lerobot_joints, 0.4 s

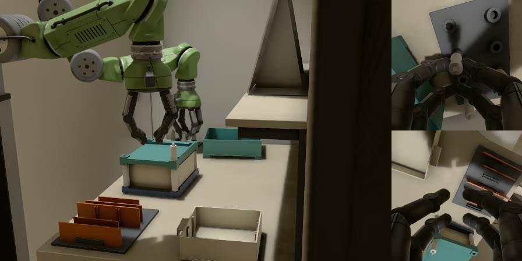R joints 2 -17 75 50 127 139 -79, 496 -212 213, 0 0 -100, -92 -40 0, 14, tips 18 -15 147, 18 15 147, -18 15 146, -18 -15 147. L joints 27 -1 14 85 138 122 89, 420 371 58, 0 0 -100, -93 37 0, 9, tips 19 11 146, 18 -14 146, -18 -4 145, -18 5 145. Torso joints 818. Base. Camera 794 -1053 447, -23 94 -25, 97 23 -2
{"right_j1.pos": 2.0, "right_j2.pos": -16.7, "right_j3.pos": 74.6, "right_j4.pos": 50.2, "right_j5.pos": 127.1, "right_j6.pos": 138.5, "right_j7.pos": -78.5, "right_grip.pos": 11, "right_thumb_x.pos": 18.4, "right_thumb_y.pos": -15.4, "right_thumb_z.pos": 146.6, "right_index_x.pos": 18.4, "right_index_y.pos": 15.1, "right_index_z.pos": 146.6, "right_middle_x.pos": -18.4, "right_middle_y.pos": 15.2, "right_middle_z.pos": 146.4, "right_ring_x.pos": -18.4, "right_ring_y.pos": -15.2, "right_ring_z.pos": 146.6, "left_j1.pos": 27.3, "left_j2.pos": -0.9, "left_j3.pos": 14.4, "left_j4.pos": 85.0, "left_j5.pos": 138.3, "left_j6.pos": 121.8, "left_j7.pos": 89.4, "left_grip.pos": 7, "left_thumb_x.pos": 18.6, "left_thumb_y.pos": 11.2, "left_thumb_z.pos": 145.6, "left_index_x.pos": 18.4, "left_index_y.pos": -13.8, "left_index_z.pos": 146.0, "left_middle_x.pos": -18.4, "left_middle_y.pos": -4.0, "left_middle_z.pos": 145.4, "left_ring_x.pos": -18.4, "left_ring_y.pos": 5.4, "left_ring_z.pos": 145.0, "t1.pos": 817.9, "forward.pos": 0.0, "left.pos": 0.0, "turn_left.pos": 0.0}

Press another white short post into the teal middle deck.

{"right_j1.pos": 2.1, "right_j2.pos": -16.7, "right_j3.pos": 74.7, "right_j4.pos": 50.2, "right_j5.pos": 127.1, "right_j6.pos": 138.5, "right_j7.pos": -78.6, "right_grip.pos": 12, "right_thumb_x.pos": 18.4, "right_thumb_y.pos": -15.3, "right_thumb_z.pos": 146.6, "right_index_x.pos": 18.4, "right_index_y.pos": 16.0, "right_index_z.pos": 146.8, "right_middle_x.pos": -18.4, "right_middle_y.pos": 15.1, "right_middle_z.pos": 146.5, "right_ring_x.pos": -18.4, "right_ring_y.pos": -15.6, "right_ring_z.pos": 146.7, "left_j1.pos": 23.6, "left_j2.pos": -5.9, "left_j3.pos": 20.5, "left_j4.pos": 91.2, "left_j5.pos": 130.7, "left_j6.pos": 133.7, "left_j7.pos": 85.6, "left_grip.pos": 0, "left_thumb_x.pos": 18.5, "left_thumb_y.pos": -13.8, "left_thumb_z.pos": 131.6, "left_index_x.pos": 18.4, "left_index_y.pos": 23.3, "left_index_z.pos": 122.4, "left_middle_x.pos": -18.4, "left_middle_y.pos": 30.8, "left_middle_z.pos": 119.3, "left_ring_x.pos": -18.4, "left_ring_y.pos": -28.6, "left_ring_z.pos": 121.0, "t1.pos": 817.9, "forward.pos": 0.0, "left.pos": 0.0, "turn_left.pos": 0.0}
